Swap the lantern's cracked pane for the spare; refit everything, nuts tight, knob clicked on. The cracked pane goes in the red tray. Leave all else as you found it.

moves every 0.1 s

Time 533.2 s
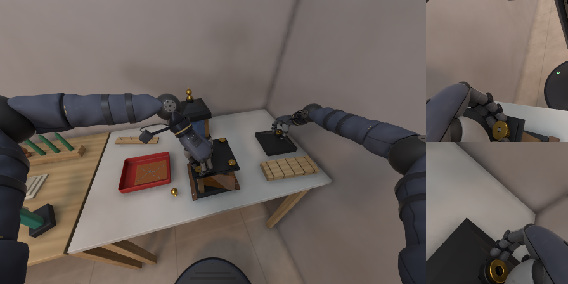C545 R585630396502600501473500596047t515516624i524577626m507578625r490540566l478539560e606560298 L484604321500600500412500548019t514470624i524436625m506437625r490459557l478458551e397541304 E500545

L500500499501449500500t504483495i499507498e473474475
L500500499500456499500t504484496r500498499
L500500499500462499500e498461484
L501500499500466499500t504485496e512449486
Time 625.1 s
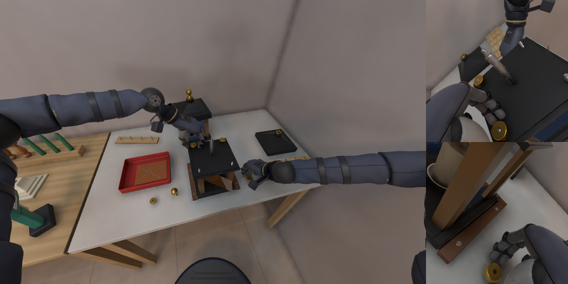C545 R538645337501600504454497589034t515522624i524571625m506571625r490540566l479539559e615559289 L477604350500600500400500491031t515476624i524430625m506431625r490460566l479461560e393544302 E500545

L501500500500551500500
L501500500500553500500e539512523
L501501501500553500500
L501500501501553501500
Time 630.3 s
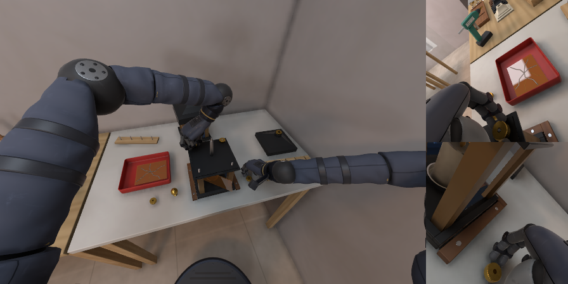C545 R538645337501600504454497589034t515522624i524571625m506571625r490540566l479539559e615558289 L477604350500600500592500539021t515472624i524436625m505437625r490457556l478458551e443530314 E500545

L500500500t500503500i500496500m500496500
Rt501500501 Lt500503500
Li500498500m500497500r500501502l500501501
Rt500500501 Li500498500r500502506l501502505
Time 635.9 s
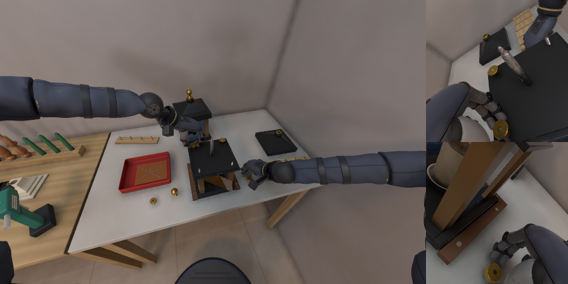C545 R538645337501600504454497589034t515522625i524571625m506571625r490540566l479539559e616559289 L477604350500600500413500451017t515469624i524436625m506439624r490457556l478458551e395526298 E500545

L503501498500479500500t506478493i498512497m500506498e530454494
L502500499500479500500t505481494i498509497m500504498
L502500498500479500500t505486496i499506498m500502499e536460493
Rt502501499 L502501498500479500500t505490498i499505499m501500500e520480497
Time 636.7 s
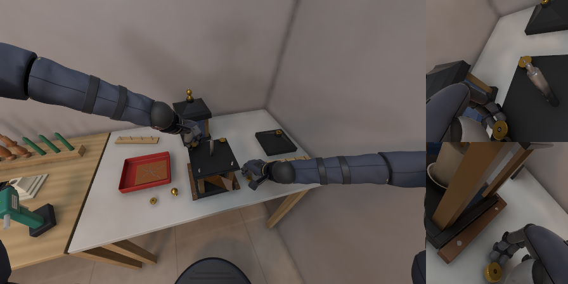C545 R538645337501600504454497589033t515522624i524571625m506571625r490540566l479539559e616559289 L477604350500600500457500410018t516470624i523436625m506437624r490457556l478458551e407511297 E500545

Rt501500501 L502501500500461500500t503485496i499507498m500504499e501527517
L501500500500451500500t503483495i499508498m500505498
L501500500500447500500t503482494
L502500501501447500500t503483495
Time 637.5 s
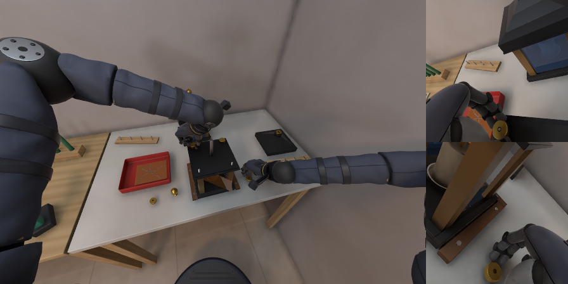C545 R538645337501600504454496589033t515523624i524571625m506571625r490540566l479539559e615559289 L477604350501600500583499445018t516470624i524436625m506437624r490457556l478458551e429523311 E500545

L500501501500447501500t503487496e532513508
L500501501500447501500t502488497m500504499
L500501501500446500500m500503499e522516506
Rt500499500 L499500501500456500500t501494498i499504499m500502499
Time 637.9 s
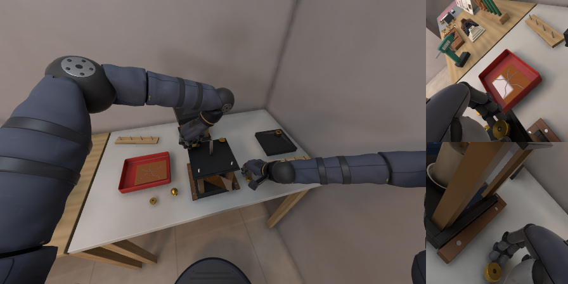C545 R537645337501600504454496589033t515523624i524571625m506571625r490540566l479539559e615559289 L477604350500600500598500519018t516470624i524436625m506437625r490457556l478458551e440530314 E500545

L499500501500477500500t500499500i500501500m500501500
Lt500501500i500499500m500499500
Lt501502500i500497500m500497500
Lt501503500i500496500m500496500
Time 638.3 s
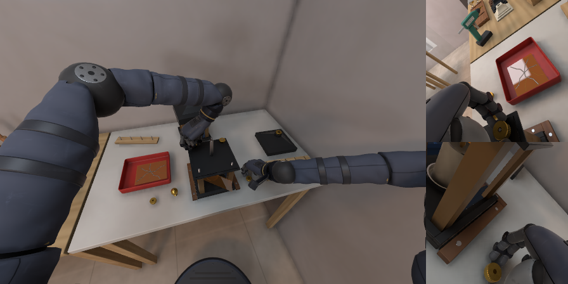C545 R538645337501600504454497589033t515522624i524571625m506571625r490540566l479539559e615559289 L477604350501600500592500539022t516472625i524435625m506436625r490457556l478458551e442532314 E500545

Lt501503500i500496500m500496500
Lt500503500m500497500r500500501l500500501
Lt499502500m500498500r500500503l500501503
Lm500498501r500501503l501503504
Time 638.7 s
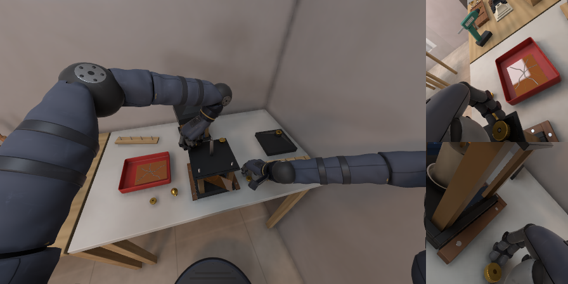C545 R538645337501600504454497589034t515522624i524571625m506571625r490540566l479539559e615559289 L477604350500600500592500539029t516476625i524431625m506432625r490457557l478459552e442532314 E500545

Lr500502506l501502505
Rt500499501 L500500500500510500500r500501504l500501503
L500500500500530500500r500500504l500500502
L500500500501546500500r500500502l500500502e487481494
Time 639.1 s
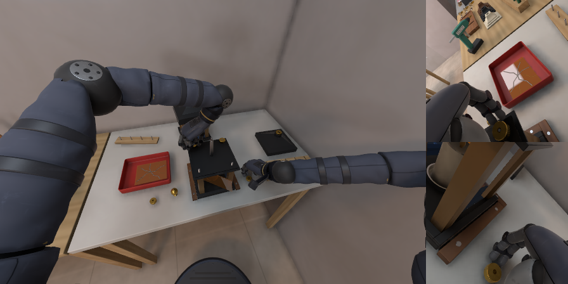C545 R538645337501600504454497589034t515522625i524571625m506571625r490540566l479539559e615558289 L477604350501600500598499520030t516476625i524431625m506430626r490459563l478461556e440530314 E500545

L500499500501552500500i500499500r500500502
L500499500500552501500r500500502l501500502
Rt500499500 L500500500500552501500e466495494
L500500501500552500500r500501501l500500502
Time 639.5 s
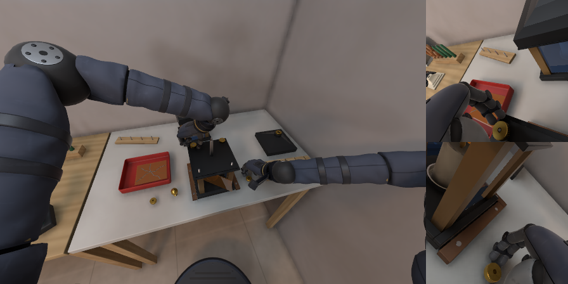C545 R537645337501600504454496589033t515523625i524571625m506571625r490540566l479539559e615559289 L477604350500600500584500446031t516476625i524430625m506430626r490459565l479461559e429524311 E500545

L500501501500552500500r500501501l500500501
L500500500500553500500
Rt500499500 L500500500500553500500e452499483
L499500500500552500500
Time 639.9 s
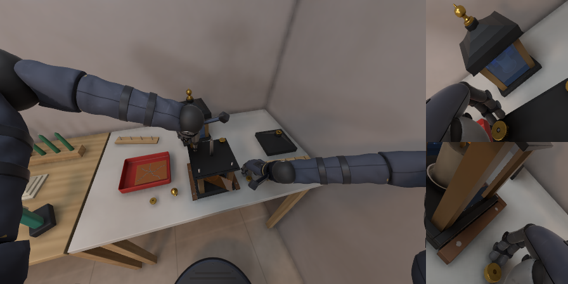C545 R538645337501600504454497589033t515522625i524571625m506571625r490540566l479539559e615558289 L477604350500600500522500402031t516476625i524430625m506430626r490460566l479461560e411523306 E500545

L499501500500552500500e457506481
Rt500499500 L499501501500549499500
L499500501500542499500
L499500501499536499500
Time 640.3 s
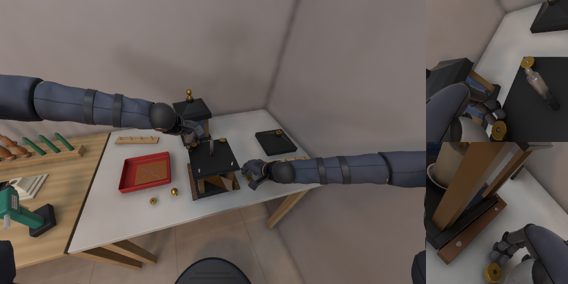C545 R538645337501600504454497589034t515522624i524571625m506571625r490540566l479539559e616559289 L477604350500600501453500412031t516476625i524430625m506430626r490460566l479461560e396526299 E500545

L500500502499533500500e489504494
L500500502500532499500
L500500502500531499500
L499501501500531500500
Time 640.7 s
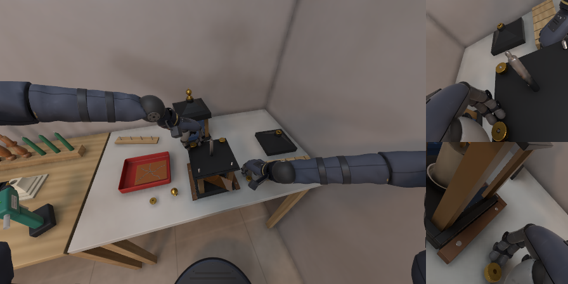C545 R538645337501600504454496589033t515522624i524571625m506571625r490540566l479539559e615558289 L477603350500600500418500443031t516476625i524430625m506430626r490460566l479461560e392531298 E500545

L499501501500534500500
L500501501500538500500
L501500501500541500500
Rt501499500 L501500500500546500500e521524518
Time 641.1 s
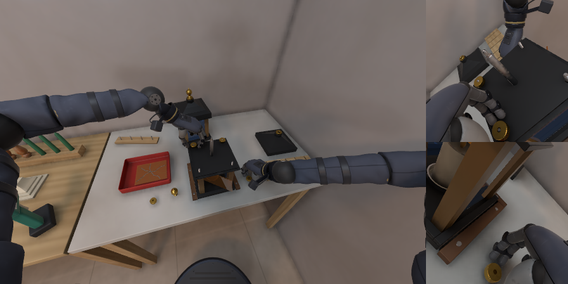C545 R538645337501600504454497589034t515522624i524571625m506571625r490540566l479539559e615559289 L477603350500600500400500493031t516476625i524430625m506430626r490460566l479461560e393545302 E500545

L500500500500551500500
L501501500501553500500e539513523
L501501500501553500500
L501500500500553501500e551502521
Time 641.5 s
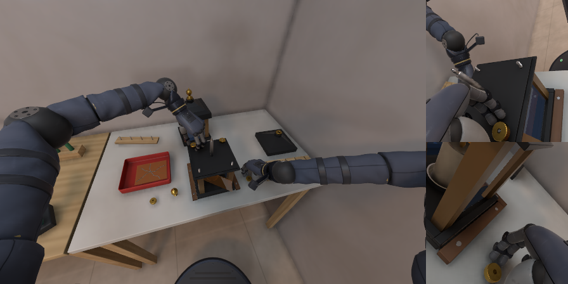C545 R538645337501600504454497589034t515522624i524571625m506571625r490540566l479539559e615559289 L477604350501600501423501563031t516476625i524430625m506430626r490460566l479461560e408551311 E500545

L500500501500554502500
L500500501501554502500e551496513
L500501501501553501500t499494500i500504500m500506500
L500500501501553502500e541490505
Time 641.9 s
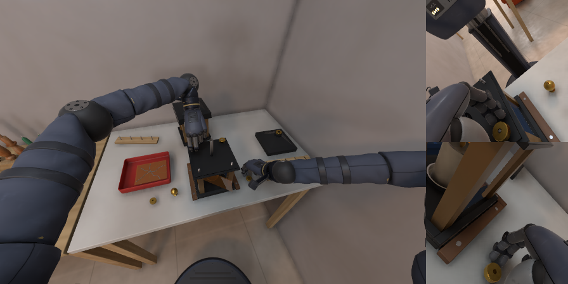C545 R538644337501600504454497589034t515522624i524571625m506571625r490540566l479539559e615558289 L477603350502600500490500599029t515475625i524431625m506432626r490460566l479461560e428551316 E500545

L500500501501547502500t500495500i500504500e533482502
L499499501501527502500t500498499i499500500m500501499
Rt500500501 L499499500501509502500t501488497i499504499m500505498r500500499l500500499
Lt502479493i499508498m500509496r500500497l501500497
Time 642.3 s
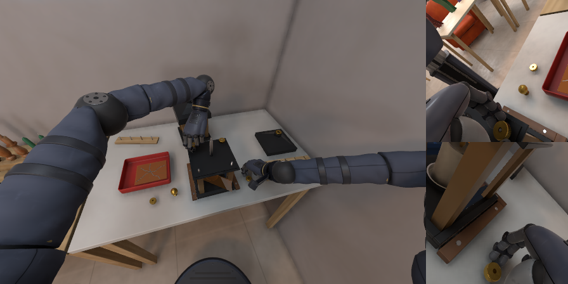C545 R537645337501600504454496589033t516522624i524571625m506571625r490540566l479539559e615559289 L477604350501600500533500595021t515472624i523434625m506437625r490460566l479461559e436546317 E500545

Lt502480494m500508497
L499500500500494500500t503476491i499509497m500509496r500500497l501499497
L499500500500474500500t503475491r500500497l501499497
L498500500501456500500t503473490i498511497m499511496e472504498
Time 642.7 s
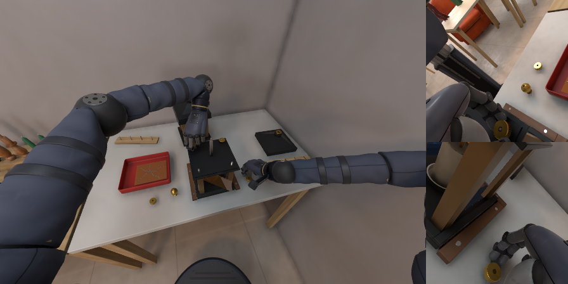C545 R537645337501600504454497589033t516523625i524571625m506571625r490540566l479539559e615558289 L477604350501600500518500598017t515470624i524436625m506439624r490460562l479460556e434547317 E500545

L498500500500448500500t503474491m499510496r500500497l500500498
L498500500500446500500t504477492i499510498m499509497r500500497l500500498e456498492
Rt500499500 L499500499500446500500t505480494i499507498m500507498l500500498
L499500499500446500500t504486496i499505499m500504499r500499498l500499498
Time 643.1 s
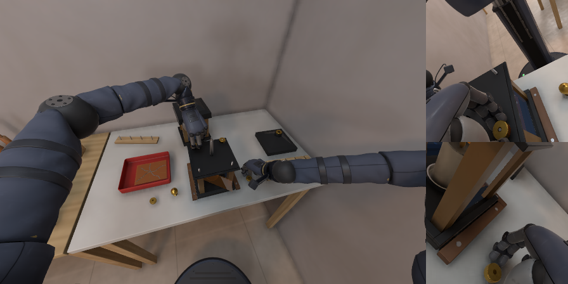C545 R537644337501600504454497589033t515522625i524571625m506571625r490540566l479539559e615558289 L477603350500600501445499584017t513470624i524437625m505439625r490460559l479460553e417547314 E500545

L499500499499446499500t504489497i499503499m501503499e449494480
Rt500499500 L499500499500445499500t504492498i500501499m501501499r499499498
L499500499500445500500t504494499i500501500r499499499l500499500e458483475
L500500498500448499500r499499500
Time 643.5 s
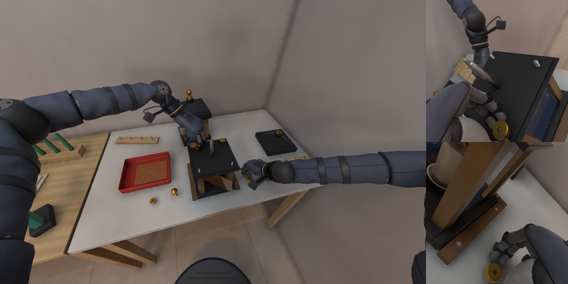C545 R538645337501600504454497589034t515522625i524571625m506571625r490540566l479539559e615558289 L477604350499600501402499521019t514471624i524435625m506437625r490459557l479459552e398543305 E500545

L500500499500452499500t503491498i499503499m500504499r500499501l500500501e480470480
L501500499500456499500t504488497i499504498m499505498
L501500498500463499500t504489498r500499499l500500499
L501500498500472499500t503489497
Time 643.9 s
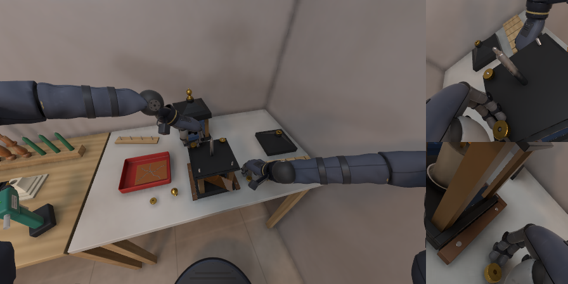C545 R538645337501600504454497589034t515522624i524571625m506571625r490540566l479539559e615558289 L477604350500600500409500459019t515470624i523435625m506438624r490458557l478459552e394529298 E500545

L502500499500477500500t504484495i499507498m500506498e520458494
L502500499500478500500t504483495m500507498e534449494
Rt501500500 L502500499500478500500
L502500499500479500500t504482494i499508498e537461493
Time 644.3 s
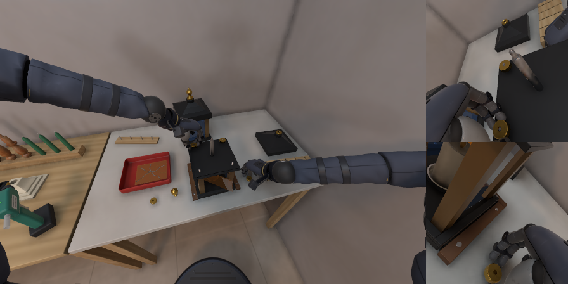C545 R538645337501600504454497589034t514522624i524571625m506571625r490540566l479539559e616559289 L477604350500600500427500432018t515470624i523436625m505439625r490457556l478459551e406510296 E500545

L502500499500480500500e519483497
L501500499500480499500t504484495i499507499e500502501
L501500499500480499500t504485496i499506499m500506498r500499499e491512505
L502500500500480499500t504486496m500505498e490516507
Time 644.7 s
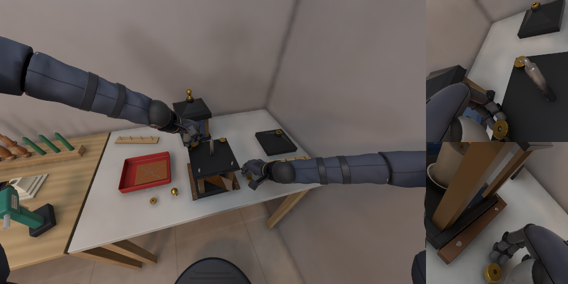C545 R538645337501600504454497589034t515522624i524571625m506571625r490540566l479539559e616558289 L477604350500600500450500414018t515470624i523435625m505438625r490457556l478459551e408509296 E500545

L503500500500476500500t503489497i499505498m501504498e492520510
Rt501500500 L503500500500464500500t502491498i500503499m501502499e498527516
L502500500500453500500t502492498
L502500500500448499500t503490498m500504499
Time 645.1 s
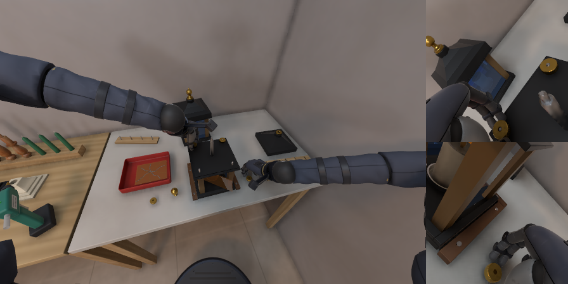C545 R538645337501600504454497589034t515522624i524571625m506571625r490540566l479539559e616559289 L477604350500600499497500400019t515470624i524435625m506438625r490457556l478459551e409517301 E500545

L502500501501446500500t503489497i499504499
L502500501501446500500e547502516
L502500501500446500500t503490497
L501501502500447500500
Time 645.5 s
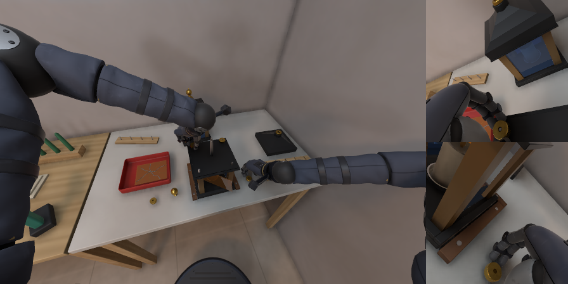C545 R538645337501600505454496589033t515523624i524571625m506571625r490540566l479539559e615559289 L477604350501600500568500427019t515471624i523436625m506438625r490457556l478459551e426518308 E500545

L501501502500447500500
L501500502500446500500t503488497i499504499m500505498
L500500502500446500500t504485496i499506499m500506498
Rt500499501 L500501502500446500500t504484495i499506498m500507497
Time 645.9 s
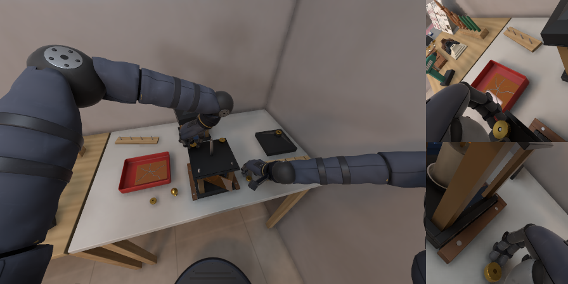C545 R538645337501600505454496589033t515523624i524571625m506571625r490540566l479539559e615559289 L477604350501600500600499496019t515470624i523436625m506438625r490457556l478459551e438526313 E500545

L500500502500453500500t502490497i500504498m500504498
L499500502500472500500t500498500i500501500m500501500e509507502
Lt499502500i500499500m500499500
Rt500499500 L499499501t500503500i500497500m500497500
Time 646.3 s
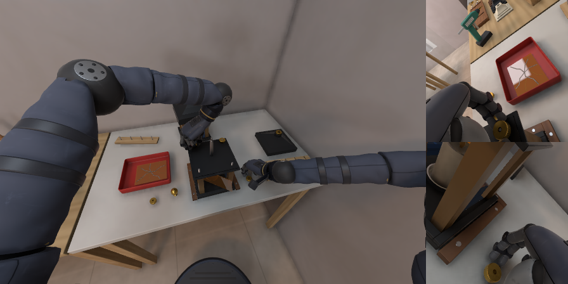C545 R538645337501600504454497589033t515522625i524571625m506571625r490540566l479539559e615558289 L477603350501600499592500539021t514472625i524435625m506437625r490457556l478459551e442530314 E500545

Lt501503500i500496500m500496500
Lt501503500i500496500m500496500
Li500499500m500496500r500501501l500500501
Li500499500m500497500r500502503l500500503
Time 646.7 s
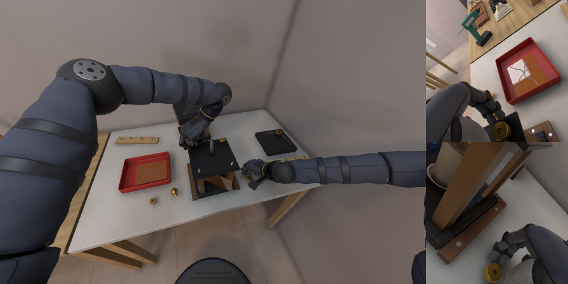C545 R538645337501600504454497589034t515522625i524571625m506571625r490540566l479539559e615558289 L477603350501600500592499539028t515475624i524431625m506433625r490457556l478459551e442530314 E500545

L500500500501506501500r500502507l500501503
L500500501501526501500m500499500r500500505l501502505
L500500500500544500500r500501503l501501503
L500500500500552500500r500500502l500500503
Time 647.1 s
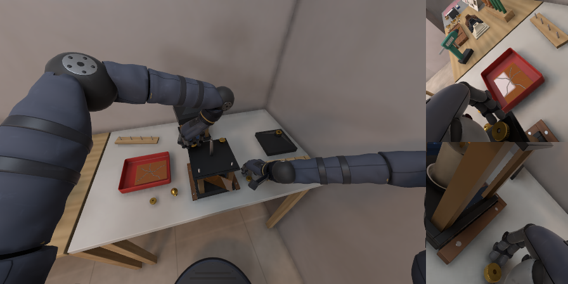C545 R537645337501600504454497589034t515522624i524571625m506571625r490540566l479539559e615558289 L477603350500600500600500505030t515476624i524431625m506431625r490458562l478460556e439527313 E500545

Rt500499500 L500500500500553500500r500500502l500500502
L500500500500553500500r500500502e466493494
L500500500500553500500r500500502l501500501
L500500500500553500500l501500501
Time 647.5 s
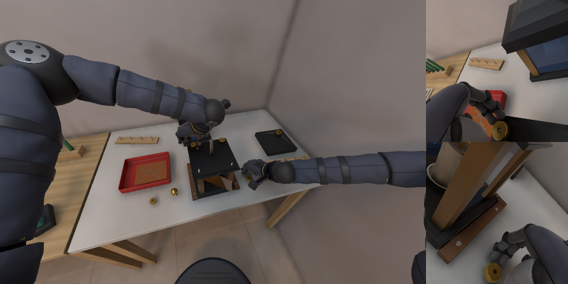C545 R538645337501600504454496589034t515522624i524571625m506571625r490540566l479539559e615559289 L477603350500600500574500433030t515476624i524431625m506431625r490459564l478460558e426523310 E500545

L500500500500553500500r500501501
L500500500500552500500r500501501e455500484
L499501500500552500500l500501501
L499500501500553500500e456506481
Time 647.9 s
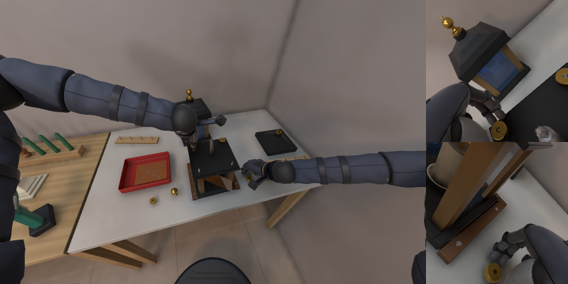C545 R538644337501600504454496589034t515522624i524571625m506571625r490540566l479539559e615558289 L477603350500600500505500400030t515476624i524431625m506431625r490460566l479461559e407523304 E500545

L499500501500551499500
L499500501500543499500e474505486
L499501501500536499500
L500500502500533499500
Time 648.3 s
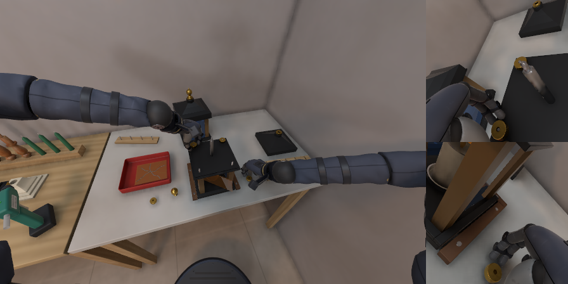C545 R538645337501600504454497589034t515522624i524571625m506571625r490540566l479539559e616558289 L477603350500600500443500418030t515476624i524431625m506431625r490460566l479461560e396525298 E500545

L500500502500532499500
L500500502500531500500e486531502
L500500501500531500500e485545504
L498501501500534500500
